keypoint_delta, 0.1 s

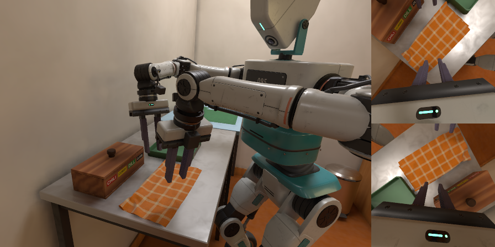R -100 304 643, 12 97 -20, -86 1 -50, 34. L -14 305 480, -13 97 20, 86 2 50, 32. Base. Camera 396, 1 31 95, 100 -4 0

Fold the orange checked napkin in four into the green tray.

R497503484505500510514500496 L512503512488499504498500491 B500500500
